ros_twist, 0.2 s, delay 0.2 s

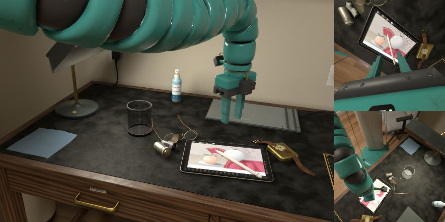R 715 76 143, 0 0 -100, 99 16 0, 40. Camera 188 -514 513, 44 79 -42, 88 -48 2

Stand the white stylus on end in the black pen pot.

twist: {linear: {x: 0.002, y: 0.001, z: -0.024}, angular: {x: 0.00, y: 0.00, z: 0.00}}
gripper: {position: 0.040}
